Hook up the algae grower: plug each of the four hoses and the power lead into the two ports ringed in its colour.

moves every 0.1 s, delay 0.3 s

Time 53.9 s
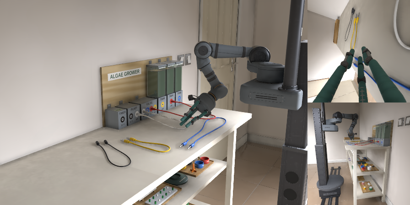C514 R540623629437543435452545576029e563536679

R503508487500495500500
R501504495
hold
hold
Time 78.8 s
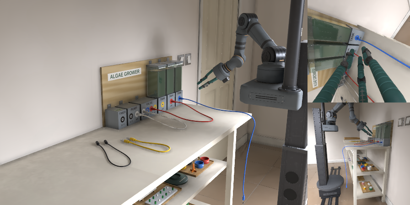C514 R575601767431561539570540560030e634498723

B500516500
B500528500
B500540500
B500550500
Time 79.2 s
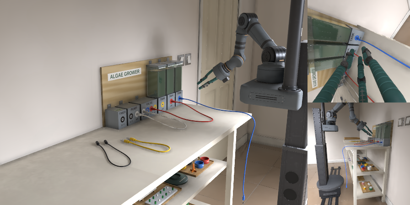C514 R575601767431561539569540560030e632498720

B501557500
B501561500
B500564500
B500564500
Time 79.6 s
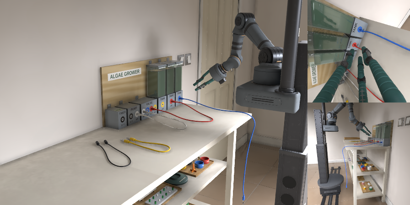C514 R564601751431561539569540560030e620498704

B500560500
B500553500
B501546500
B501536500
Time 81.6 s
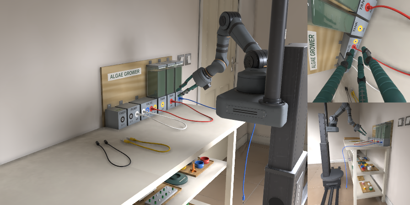C514 R537601712432562539570539560030e595498667

R574513542491531496500
R592515540488538497500
R608517532485545499500
R620517519483551501500
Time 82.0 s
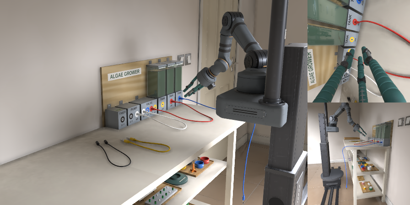C514 R556605726447568551585541534030e603498669

R623516501481554504500
R619515482481557508500
R609513465481560512500
R592511453482560516500
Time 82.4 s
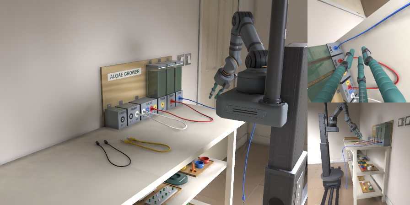C514 R603612737485581556584540464030e618498670

R572507448484558519500
R554502449486557522500e536497488
R536497455488554524500e533497486
R519492465492549525500e530498483
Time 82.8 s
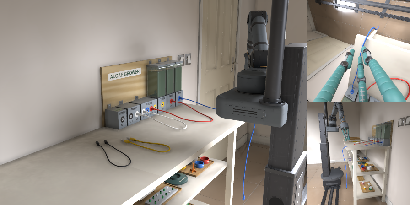C514 R646617722507594533515531406030e637497666

R512487475495544525500e528499481
R508483486498539524500e525499482
R506481494500533521500e522499483
R505482500501526517500e517500486
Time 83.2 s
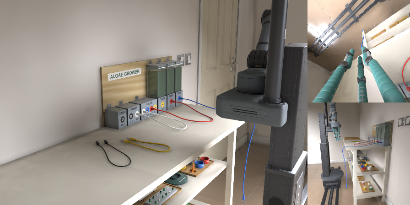C514 R660615705490598517437507423030e650496659

R505485502501519514500e513501489
R504488502501513510500
R502494501501506505500
R501498501501502502500
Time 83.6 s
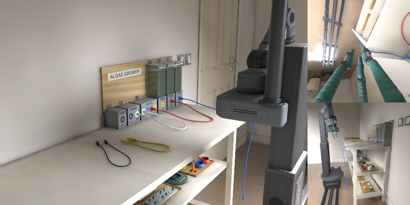C514 R663607702472592526410484459030e658495653

hold
hold
hold
hold
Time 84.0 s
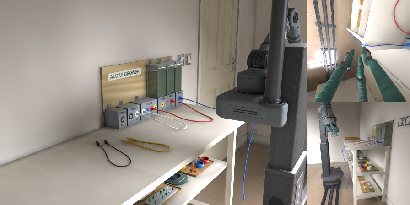C514 R664605703468590530408478467030e659495652

R499509500500500500503
R500520500
R500534501
R500545502500500499500
R499555502
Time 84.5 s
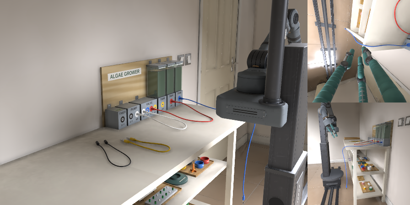C514 R664609703467590530408478467032e661498653

R499560502
R499562503
R499562504
R496561506
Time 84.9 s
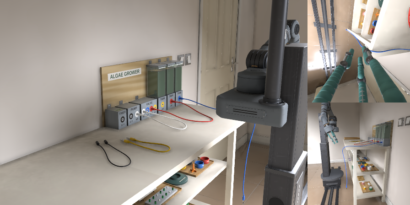C514 R663632703467590529408478467033e667514660

R493560508
R491554509
R490547509
R493532508
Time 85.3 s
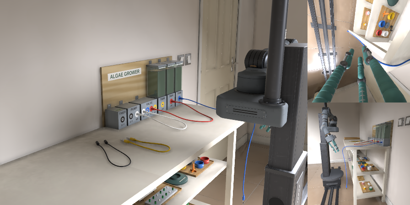C514 R661658705467590529409477467033e669538666

R496520506
R499509504
R499503501
hold
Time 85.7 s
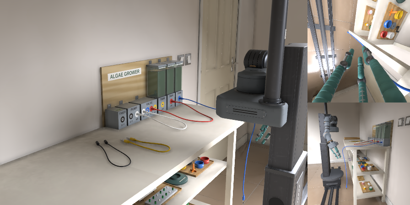C514 R658674708468590529408478467033e666553668

hold
hold
hold
R501500501
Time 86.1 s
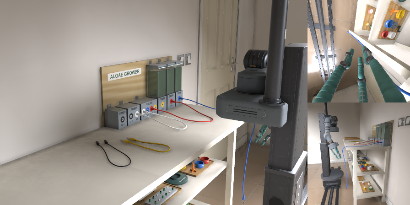C514 R658674708468590530408478467033e666553668

hold
R501500501
hold
hold
hold
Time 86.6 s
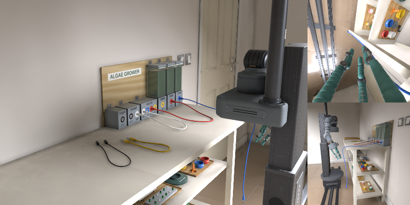C514 R658674709468590530408478467032e666554668

R500501500
R500503500e501502500
R500507500e501506500
R500511500e501510501
R500514500e500514500
R500517500e500517500
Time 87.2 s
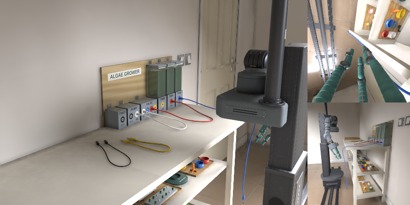C514 R658675709468590529408478467033e666555668

R500520500e500521500
R500524500e500524500
R500527500e500527500
R500526500e501527500
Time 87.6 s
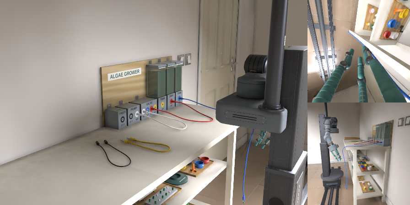C514 R658682709468590529408478467033e666563668

R500523501e500524500
R500518500e500519500
R500516500e500516500
R501515500e500515500
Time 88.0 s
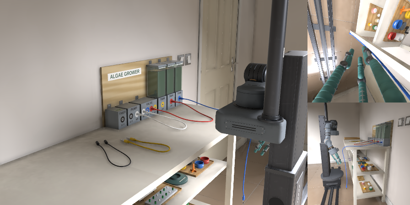C514 R658694709468590529408478467033e666574668

R501517500e500517500
R500519500e500519500
R499518500e499518501
R500519500e500519500
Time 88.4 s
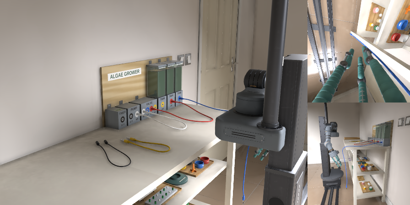C514 R658701709468590530408478467033e666581668

R500518500e500518500
R500518500e500519500
R500517500e500517500
R500516500e500516500
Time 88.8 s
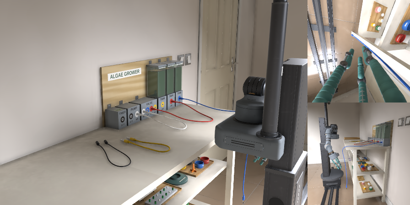C514 R658709709468590529408478467033e666589668

R500516500e500515501
R500519500e500519500
R500519500e500519500
R500518500e500519500
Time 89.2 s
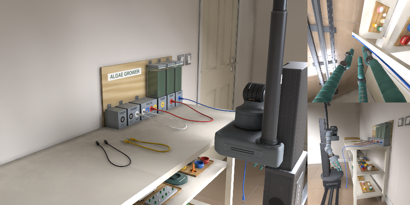C514 R658716709468590530408478467033e666596668

R500517500e500517500
R500516500e500516500
R500515500e500515501
R501518500e500518500
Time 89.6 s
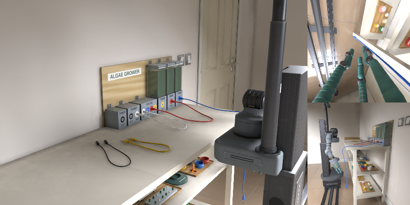C514 R658724709468590529408478467033e666605668

R500521500e500522500
R499519500e500518501
R500520500e500520500
R500520500e500520500
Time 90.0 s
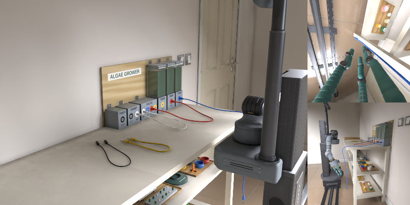C514 R658732709468590530408478467033e666613668

R500520500e500520500
R500520500e500520500
R500520500e500520500
R500518500e500518500
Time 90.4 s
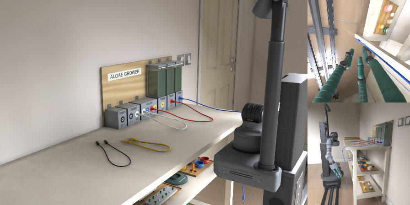C514 R658741709468590530408478467033e666621668

R500517500e500517500
R500517500e500517500
R500517500e500517500
R501516500e500516500
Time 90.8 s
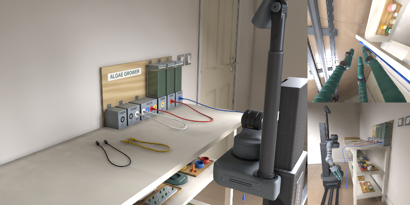C514 R658749709468590530408478467033e666629668

R501517500e500517500
R500516500e500516501
R499514500e500513501
R500509500
